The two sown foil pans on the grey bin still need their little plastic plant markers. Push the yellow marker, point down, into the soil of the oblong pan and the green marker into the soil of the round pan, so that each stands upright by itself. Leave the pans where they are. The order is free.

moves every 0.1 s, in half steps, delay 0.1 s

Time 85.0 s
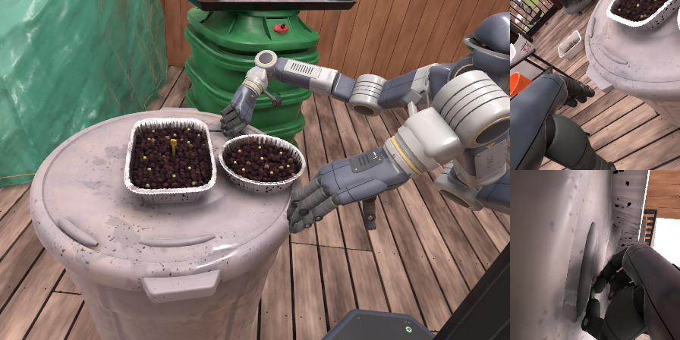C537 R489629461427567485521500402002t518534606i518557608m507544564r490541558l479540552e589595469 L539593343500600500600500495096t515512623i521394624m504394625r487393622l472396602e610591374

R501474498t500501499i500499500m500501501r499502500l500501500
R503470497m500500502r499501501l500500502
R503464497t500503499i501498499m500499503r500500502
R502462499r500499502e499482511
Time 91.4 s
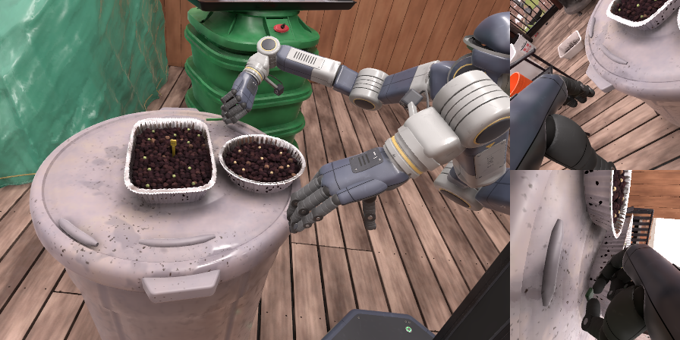C537 R489619461427567485521500402001t518534606i519557608m507544567r490541560l479540554e589592471 L539593343500600500600500495096t515512623i521394624m504394625r487393622l472396602e610591374

hold
hold
hold
hold
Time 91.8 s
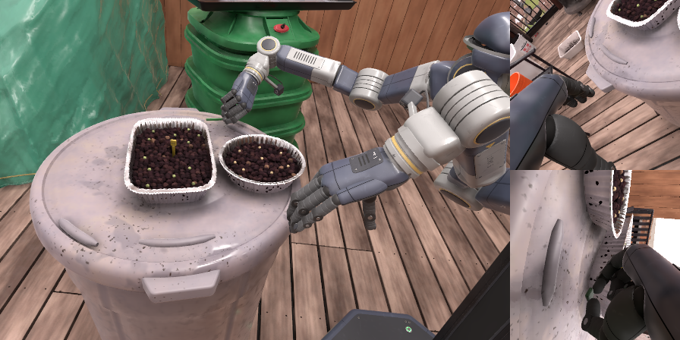C537 R489619461427567485521500402001t518534606i519557608m507544567r490541560l479540554e589592471 L539593343500600500600500495096t515512623i521394624m504394625r487393622l472396602e610591374

hold
hold
hold
hold
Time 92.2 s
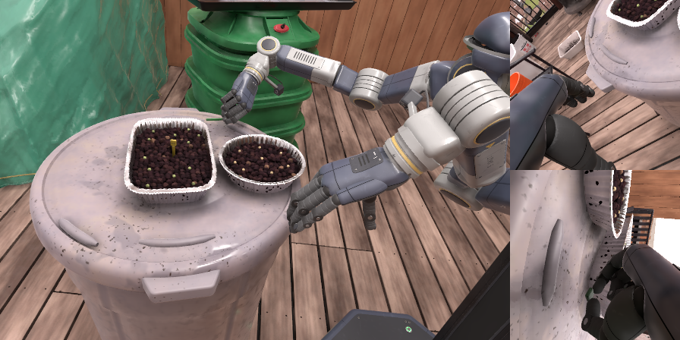C537 R489619461427567485521500402001t518534606i519557608m507544567r490541560l479540554e589592471 L539593343500600500600500495096t515512623i521394624m504394625r487393622l472396602e610591374

hold
hold
hold
hold
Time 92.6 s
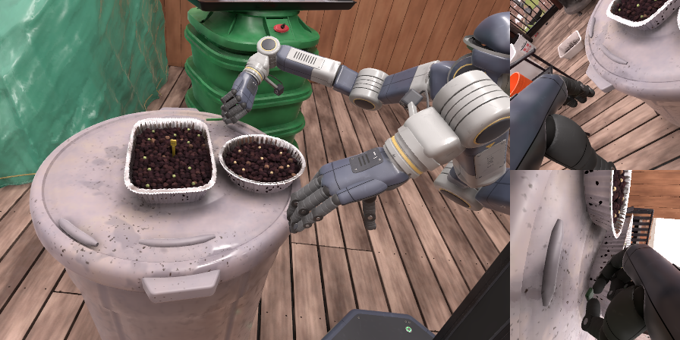C537 R489619461427567485521500402001t518534606i519557608m507544567r490541560l479540554e589592471 L539593343500600500600500495096t515512623i521394624m504394625r487393622l472396602e610591374

hold
hold
hold
hold
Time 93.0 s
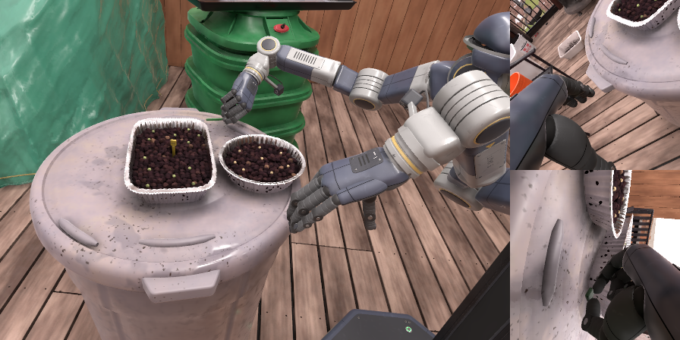C537 R489619461427567485521500402001t518534606i519557608m507544567r490541560l479540554e589592471 L539593343500600500600500495096t515512623i521394624m504394625r487393622l472396602e610591374

hold
hold
hold
hold
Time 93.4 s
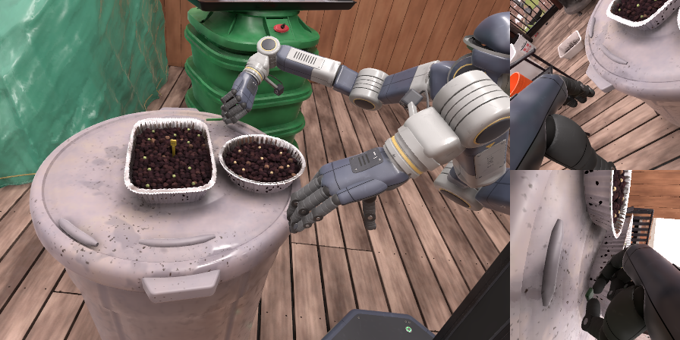C537 R489619461427567485521500402001t518534606i519557608m507544567r490541560l479540554e589592471 L539593343500600500600500495096t515512623i521394624m504394625r487393622l472396602e610591374

hold
hold
hold
hold
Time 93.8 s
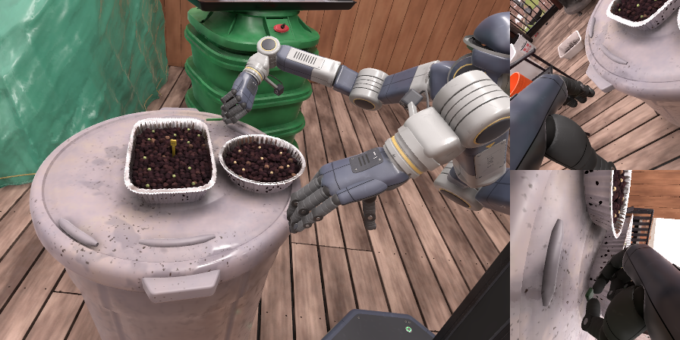C537 R489619461427567485521500402001t518534606i519557608m507544567r490541560l479540554e589592471 L539593343500600500600500495096t515512623i521394624m504394625r487393622l472396602e610591374

hold
hold
Rt499502499
hold
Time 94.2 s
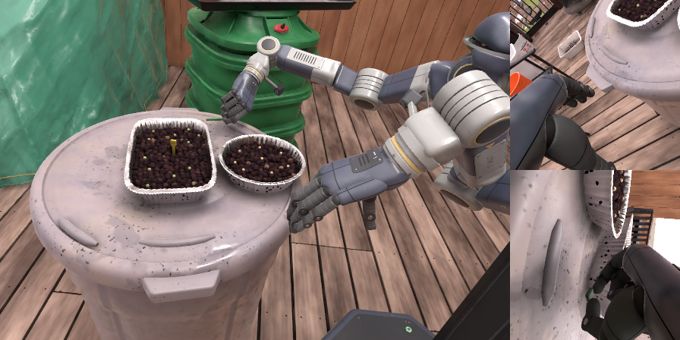C537 R489619461427567485521500402001t517534606i519557608m507544567r490541560l479540554e589592471 L539593343500600500600500495096t515512623i521394624m504394625r487393622l472396602e610591374

hold
hold
hold
hold
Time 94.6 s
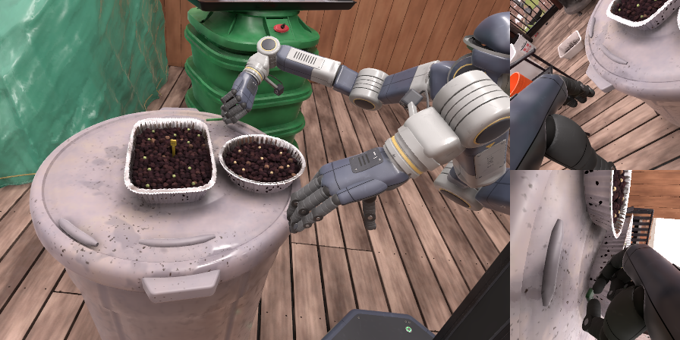C537 R489619461427567485521500402001t517534606i519557608m507544567r490541560l479540554e589592471 L539593343500600500600500495096t515512623i521394624m504394625r487393622l472396602e610591374

R507472488497506490500
R513450475494510481500
R515450468493514475500
R517462466489516472500
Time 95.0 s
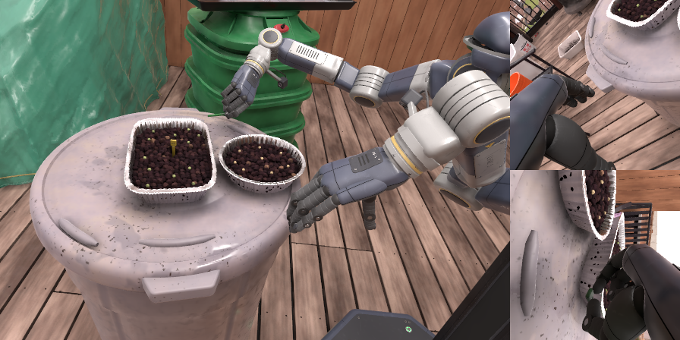C537 R491612457435575487513494401001t517534606i519557608m507544567r490541560l479540554e590590472 L539593343500600500600500495096t515512623i521394624m504394625r487393622l472396602e610591374

R517472466489518470500
R517478468489518470500e498486507
R515480468489518470500e495484506
R515482468489518470500e490486503
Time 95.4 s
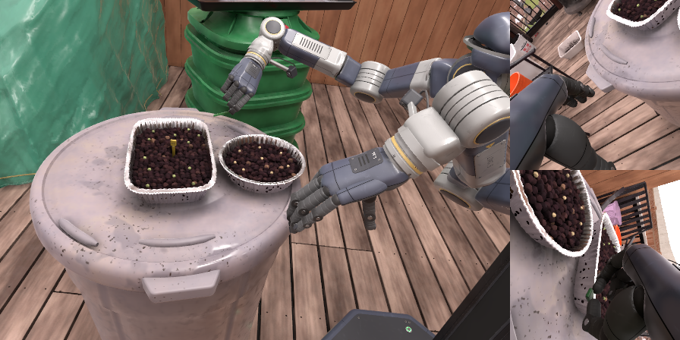C537 R495608451452587488497484401001t517534606i519557608m507544567r490541560l479540554e589587474 L539593343500600500600500495096t515512623i521394624m504394625r487393622l472396602e610591374

R515486468489516470500e490488501
R516486470489516470500e490488501
R514486471489518470500e492488500
R514488471488518468500
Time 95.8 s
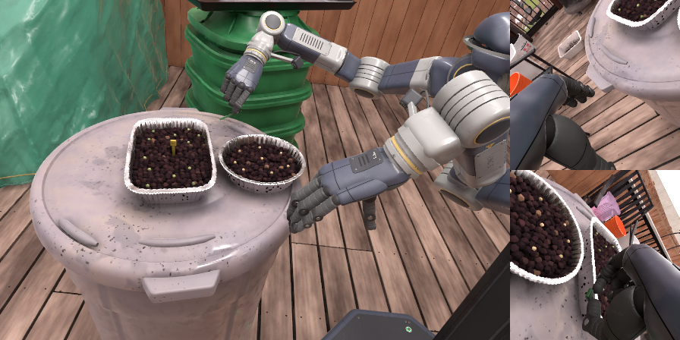C537 R499605444471594485480479404001t517534606i519557608m507544567r490541560l479540554e588584474 L539593343500600500600500495096t515512623i521394624m504394625r487393622l472396602e610591374

R516490470488518468500
R517490472489518470500
R514490471489518470500
R514492471489518470500
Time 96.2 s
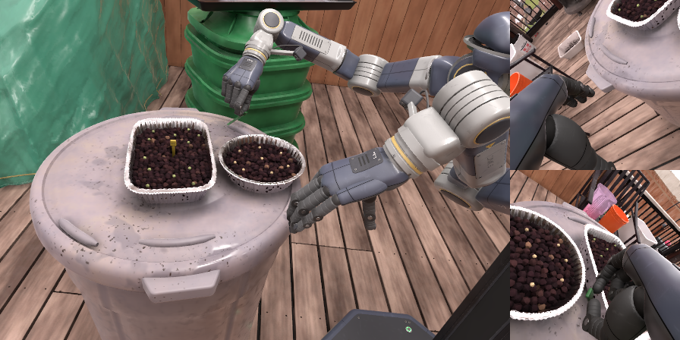C537 R502604438492597479462477411001t517534606i519557608m507544567r490541560l479540554e586583474 L539593343500600500600500495096t515512623i521394624m504394625r487393622l472396602e610591374

R516492470489516470500
R516494470489516470500
R516494470489518470500e496494501
R518496470489518470500
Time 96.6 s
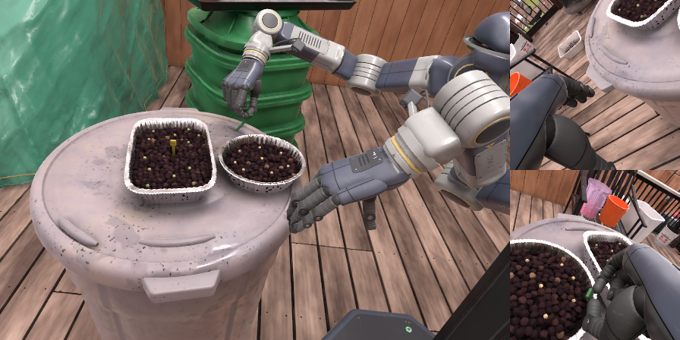C537 R506602431511595470445480419001t517534606i519557608m507544567r490541560l479540554e585582473 L539593343500600500600500495096t515512623i521394624m504394625r487393622l472396602e610591374

R517496468491518469500
R519498465491518469500
R520500463489518470500
R520502463489518470500
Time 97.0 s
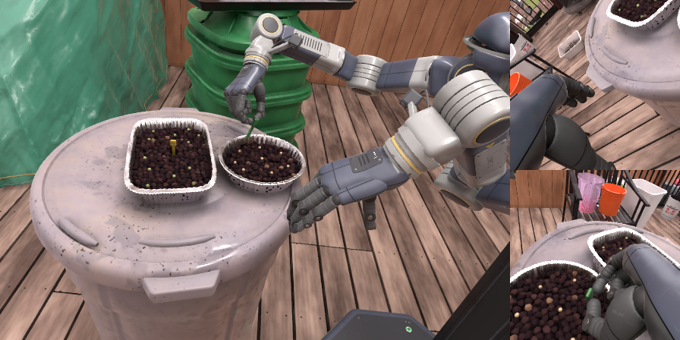C537 R510602423527587460431489429001t517534606i519557608m507544567r490541560l479540554e585584473 L539593343500600500600500495096t515512623i521394624m504394625r487393622l472396602e610591374

R521506460489516470500
R521514460489516470500e508514498
R519526465491514476500
R515534475493510483500
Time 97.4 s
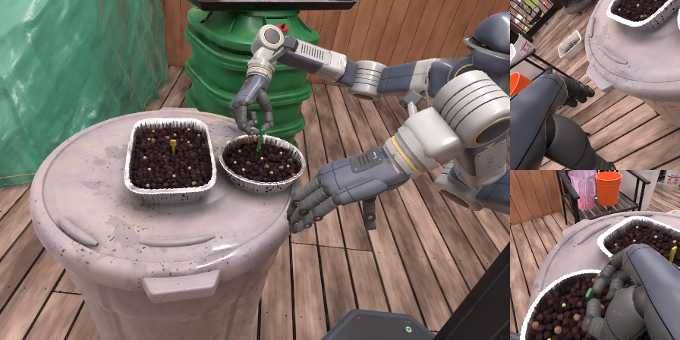C537 R515605415540576449422499438001t517534606i519557608m507544567r490541560l479540554e587588472 L539593343500600500600500495096t515512623i521394624m504394625r487393622l472396602e610591374

R508530485
R503524495
R502522499
R502522499
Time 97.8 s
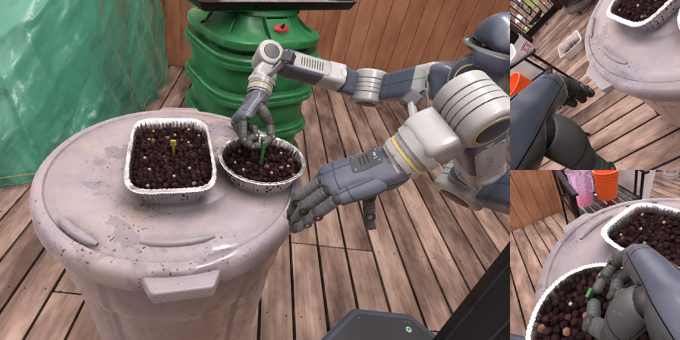C537 R516611413541574447420501439001t517534606i519557608m507544567r490541560l479540554e588591471 L539593343500600500600500495096t515512623i521394624m504394625r487393622l472396602e610591374

R502520499
R501520498
R501520498
R501518498
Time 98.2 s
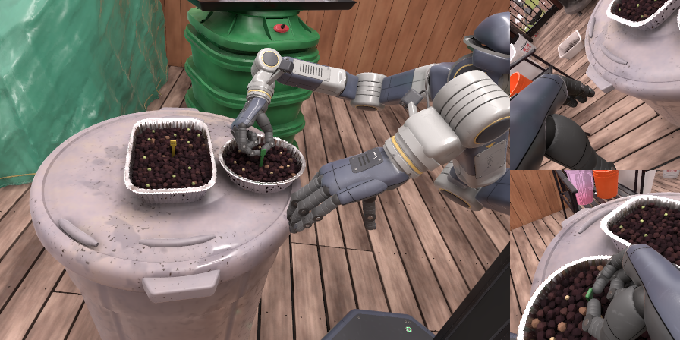C537 R516617413541574447421501439001t517534606i519557608m507544567r490541560l479540554e589594470 L539593343500600500600500495096t515512623i521394624m504394625r487393622l472396602e610591374

hold
hold
R503494497t501502499
R503492497
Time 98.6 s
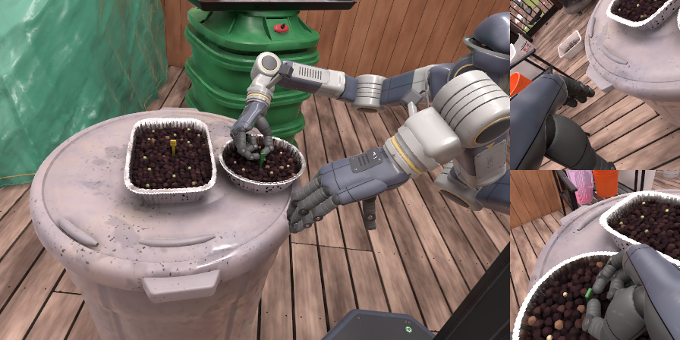C537 R516617413541574447421501439001t517534606i519557608m507544567r490541560l479540554e589594469 L539593343500600500600500495096t515512623i521394624m504394625r487393622l472396602e610591374

R502494499e500490506
Re499492504
hold
hold
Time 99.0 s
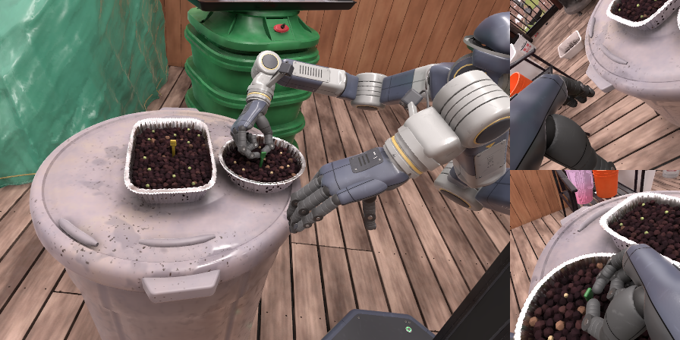C537 R516617413541574447420501439001t517534607i519556608m507544567r490541560l479540554e589593470 L539593343500600500600500495096t515512623i521394624m504394625r487393622l472396602e610591374

hold
hold
hold
Ri500498499
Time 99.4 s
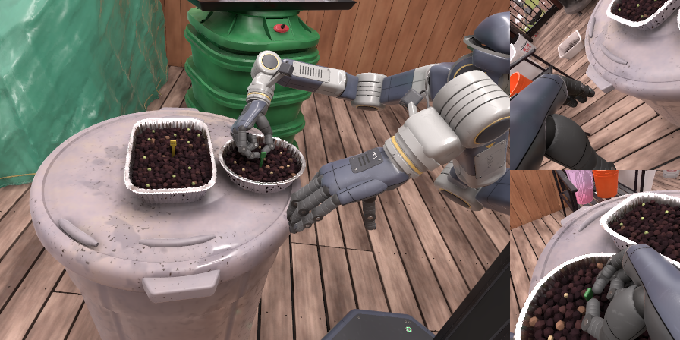C537 R516617413541574447420501439001t517534607i519556608m507544567r490541560l479540554e589593470 L539593343500600500600500495096t515512623i521394624m504394625r487393622l472396602e610591374

Rt500501500i500499500
Rt500499500i500501500
Rt500498500i500502500
Rt500496500i500504500
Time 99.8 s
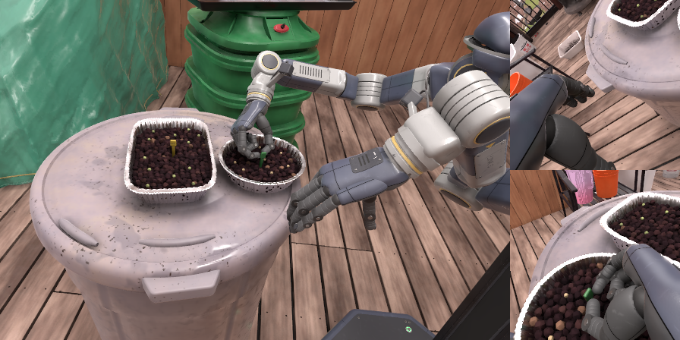C537 R516617413541574447420501439003t517533607i519557608m507544567r490541560l479540554e589593470 L539593343500600500600500495096t515512623i521394624m504394625r487393622l472396602e610591374

Rt499490501i498512500m500500502r500500502l500500502
Rt499490499i498515499m500499505r500500503
Rt499491501m500499505
Rt500495500m500500504r500500502l500500502
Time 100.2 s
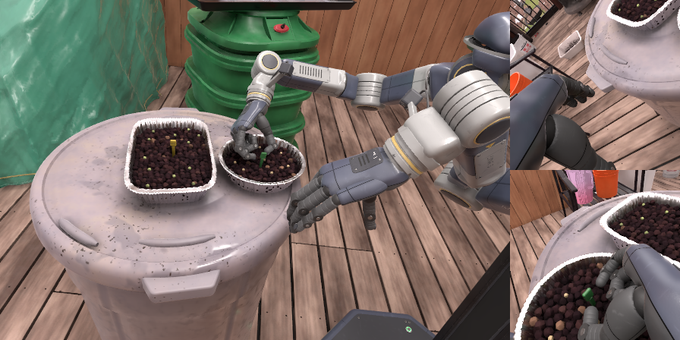C537 R516617413541574447420501439020t516523606i517572607m507543572r490541563l479540556e589593470 L539593343500600500600500495096t515512623i521394624m504394625r487393622l472396602e610591374

Ri500502500r500500502
Rt500499499r500500502l500500502
Rm500500501
Rr500499501
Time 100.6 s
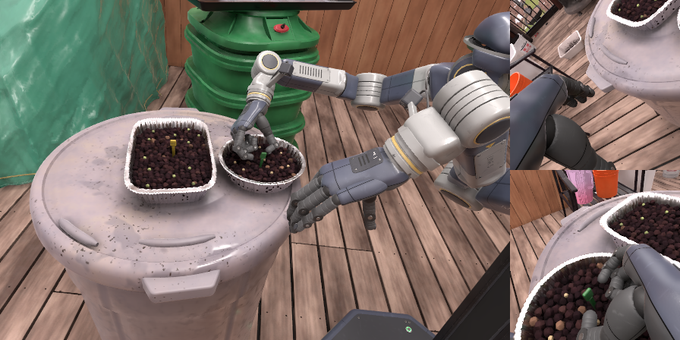C537 R516617413541574447420501439023t517520606i517574607m507544574r490541565l478540558e589593470 L539593343500600500600500495096t515512623i521394624m504394625r487393622l472396602e610591374

Rr500499501l500499501
hold
hold
Rl501500500
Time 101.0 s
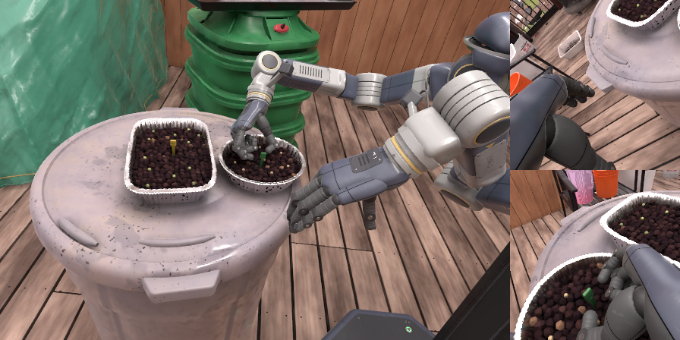C537 R516617413541574447420501439023t517520606i517574607m507544574r490540566l478539559e589593470 L539593343500600500600500495096t515512623i521394624m504394625r487393622l472396602e610591374

hold
hold
hold
hold
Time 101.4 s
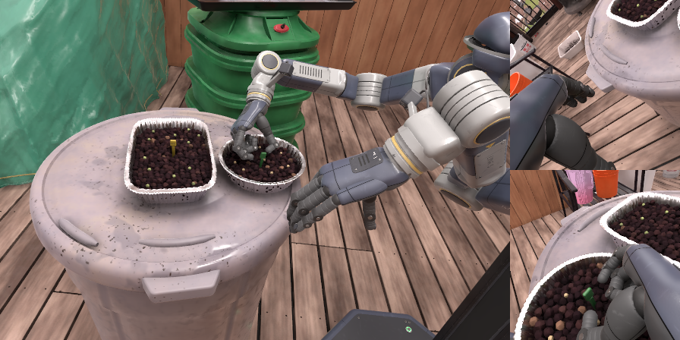C537 R516617413541574447420501439023t517520606i517574607m507544574r490540566l479539559e589593470 L539593343500600500600500495096t515512623i521394624m504394625r487393622l472396602e610591374

hold
hold
hold
hold
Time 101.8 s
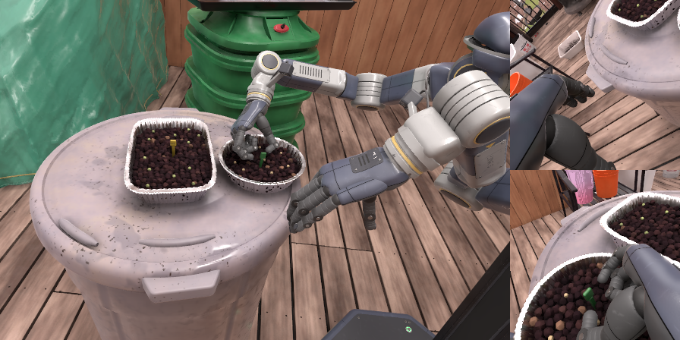C537 R516617413541574447420501439023t517520606i517574607m507544574r490540566l479539559e589593470 L539593343500600500600500495096t515512623i521394624m504394625r487393622l472396602e610591374

hold
hold
hold
hold
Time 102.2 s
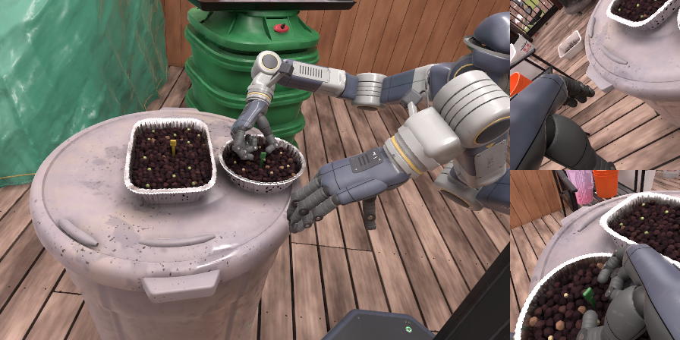C537 R516617413541574447420501439023t517520606i517574607m507544574r490540566l479539559e589593470 L539593343500600500600500495096t515512623i521394624m504394625r487393622l472396602e610591374

hold
hold
hold
hold
